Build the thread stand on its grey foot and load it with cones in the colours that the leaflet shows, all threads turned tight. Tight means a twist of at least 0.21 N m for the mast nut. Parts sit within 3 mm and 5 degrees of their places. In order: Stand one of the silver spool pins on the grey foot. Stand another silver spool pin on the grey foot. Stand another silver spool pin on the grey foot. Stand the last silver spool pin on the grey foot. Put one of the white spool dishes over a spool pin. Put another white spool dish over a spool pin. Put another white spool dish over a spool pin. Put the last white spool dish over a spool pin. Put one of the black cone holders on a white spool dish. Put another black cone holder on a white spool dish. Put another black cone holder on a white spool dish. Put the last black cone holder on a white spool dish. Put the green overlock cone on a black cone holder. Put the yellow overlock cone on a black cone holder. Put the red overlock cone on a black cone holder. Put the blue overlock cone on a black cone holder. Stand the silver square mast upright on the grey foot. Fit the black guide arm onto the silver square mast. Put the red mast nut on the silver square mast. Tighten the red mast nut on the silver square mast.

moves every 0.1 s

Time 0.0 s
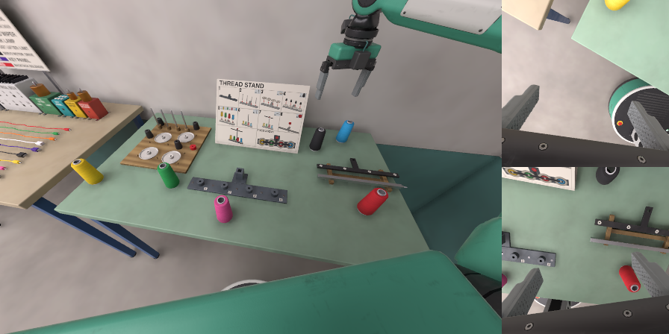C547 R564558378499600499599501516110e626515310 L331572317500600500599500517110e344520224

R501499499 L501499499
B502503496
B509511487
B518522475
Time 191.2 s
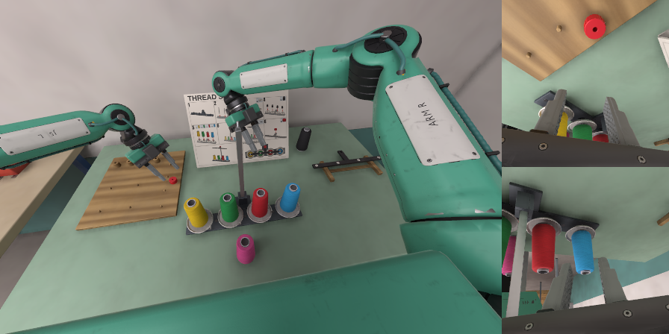C547 R507592359547575453570501571032e561525342 L428613345537592486560488579041e353547279

R528503519503481502500e506488496 L489521514507497517500
R528503518502481502500e507487495 L489522514507497518500
R529503517502480502500e512492496 L490521513506497517500
R528504517502481503500e517497498 L491519512506498515500
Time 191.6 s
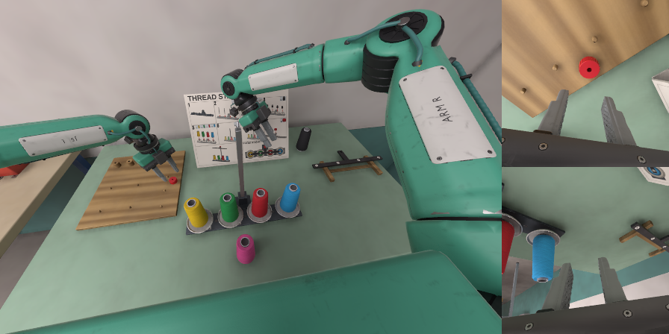C547 R519594367555578470548501588032e565520340 L423623351514599495559496581041e357544285

R528505517502481503500e520499498 L493515509505498512500
R529505516501481503500e522499497 L495511505503499509500
R528505514501481503500e523499496 L498505502502499505500
R528504514501481503500e524499496
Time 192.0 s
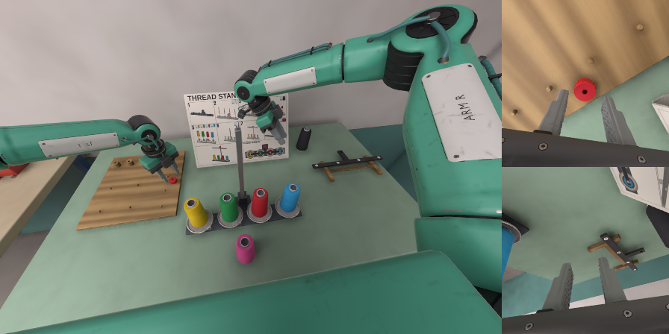C547 R530596374557581486522501597032e575519338 L420628354501600500557500582041e360544288

R528504514501480503500
R527505514500481503506e529507496
R527506513500481503500
R525506512500483503500
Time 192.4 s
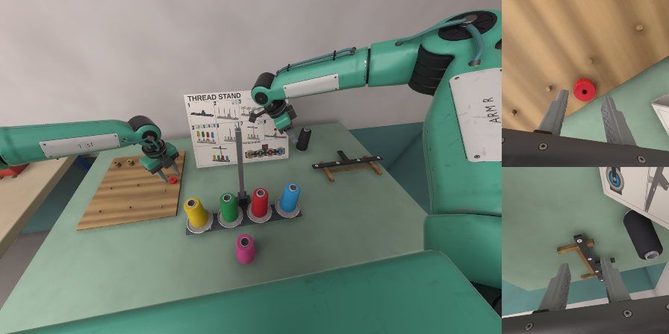C547 R541599380555584503494501600038e588520336 L420628354500600501557499582041e360544288

R515502506500490502500
R505500501
hold
hold
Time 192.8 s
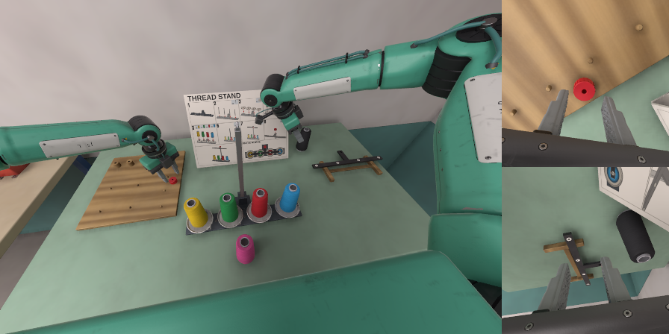C547 R545600382553585508485501599038e592521334 L420628354500600501557499582041e360544288

hold
R501499499
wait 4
L501499499
hold
L501500499
hold
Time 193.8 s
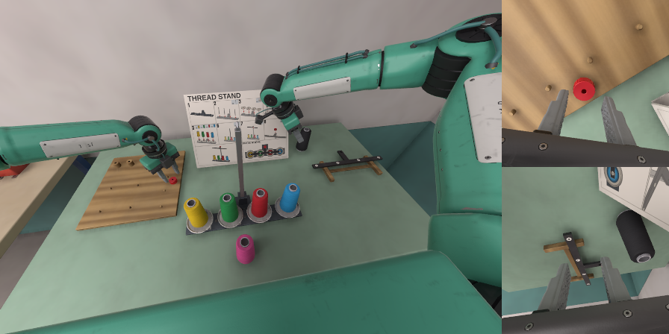C547 R545600382553584507485501599038e592521334 L421628354500600501557499582041e360544288

hold
R502500500501498500500
R511502504500492501500
R521504509500485502500
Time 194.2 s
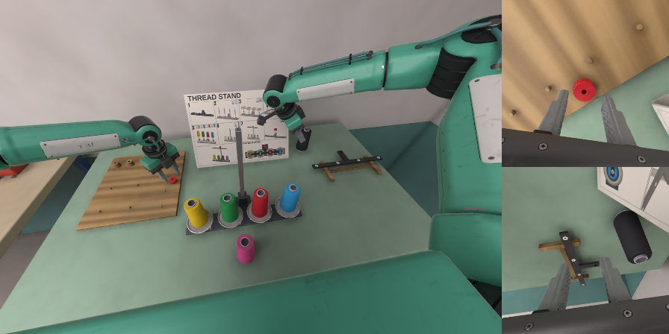C547 R548600383552585511478500597038e594521334 L421628354500600501557499582041e361544289

R528506511499481503500 L501498499
R528507511499481503500
R527507510499481503500e534515487
R526507510499481503500e535519486
